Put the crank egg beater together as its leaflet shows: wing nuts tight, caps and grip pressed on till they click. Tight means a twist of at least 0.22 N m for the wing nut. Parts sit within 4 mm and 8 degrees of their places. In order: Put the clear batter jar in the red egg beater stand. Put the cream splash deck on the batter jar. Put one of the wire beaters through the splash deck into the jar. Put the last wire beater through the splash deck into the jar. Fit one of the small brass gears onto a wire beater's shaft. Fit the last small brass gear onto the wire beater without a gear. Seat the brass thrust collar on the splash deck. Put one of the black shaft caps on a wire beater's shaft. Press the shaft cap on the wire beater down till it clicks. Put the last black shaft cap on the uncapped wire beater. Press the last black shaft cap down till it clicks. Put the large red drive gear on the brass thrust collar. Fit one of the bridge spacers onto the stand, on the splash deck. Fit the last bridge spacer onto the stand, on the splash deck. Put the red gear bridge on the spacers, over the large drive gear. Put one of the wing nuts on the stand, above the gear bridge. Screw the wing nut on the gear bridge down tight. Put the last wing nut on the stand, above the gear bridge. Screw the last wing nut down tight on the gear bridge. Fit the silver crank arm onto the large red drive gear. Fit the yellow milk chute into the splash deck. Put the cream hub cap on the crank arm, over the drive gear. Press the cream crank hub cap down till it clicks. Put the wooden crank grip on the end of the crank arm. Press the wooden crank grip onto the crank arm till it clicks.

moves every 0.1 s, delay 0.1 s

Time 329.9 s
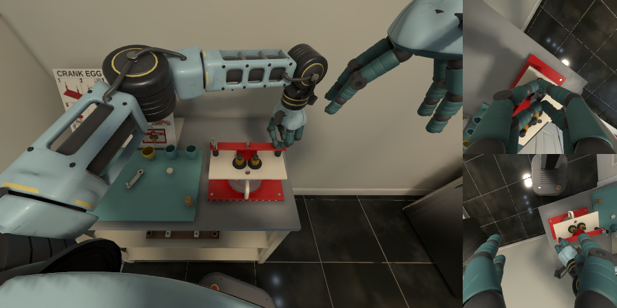C551 R554540305500600500405500530111t519434631i519566631m481566631r481434631e593497240 L537598341501600500555499417000t519504630i519493631m481497630r481508631e464540317

hold
hold
L499501500500518500500
L499501499500536500500
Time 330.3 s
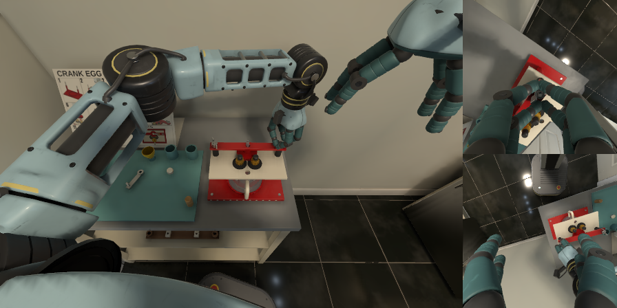C551 R554541305500600500405500530111t519434631i519566631m481566631r481434631e593497240 L537598342501600500553499415000t519504630i519493631m481498630r481508631e464540317

L499501499501551500500
L499501499501557499500
L499501499501560499500
L499501499500558500500
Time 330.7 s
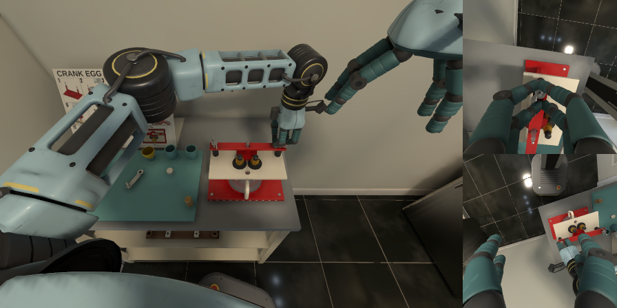C551 R554541305500600500405500530111t519434631i519566631m481566631r481434631e593497240 L537598341501600500505500400000t519503630i519493631m481498630r481508632e463541318

L499501499500543500500
hold
L500501499500512500500
hold
